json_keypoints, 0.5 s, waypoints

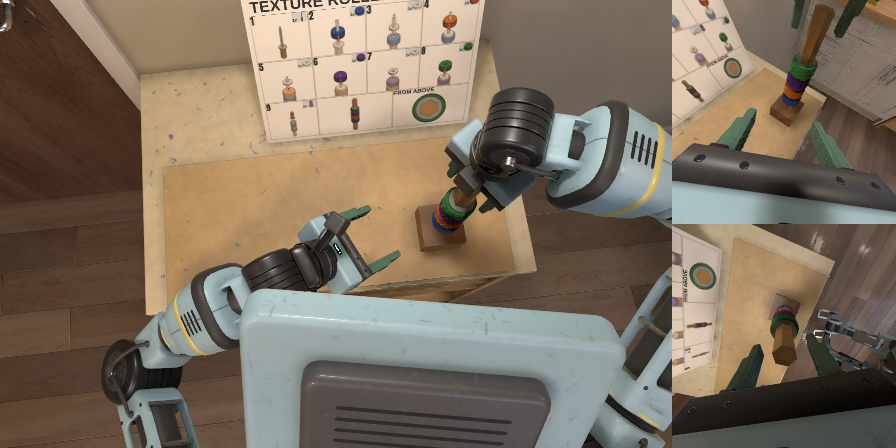R 474 -258 282, 0 0 -100, -94 -34 0, 60. L 465 -111 218, 18 -80 -57, -98 -22 -1, 75. Base. Camera 312 7 1030, 23 -7 -97, -33 -95 0
{"right": {"points": [474.5, -257.9, 402.0, 512.1, -244.6, 281.9, 436.5, -271.6, 282.1]}, "left": {"points": [443.2, -15.1, 286.0, 418.9, -121.5, 217.2, 511.5, -101.0, 218.1]}, "base": [0.0, 0.0, 0.000]}

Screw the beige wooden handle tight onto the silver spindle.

{"right": {"points": [516.2, -272.6, 472.4, 553.8, -259.3, 352.3, 478.2, -286.4, 352.5]}, "left": {"points": [441.9, -15.2, 286.1, 419.0, -121.9, 217.2, 511.3, -100.0, 218.0]}, "base": [-0.1, 0.4, 0.000]}
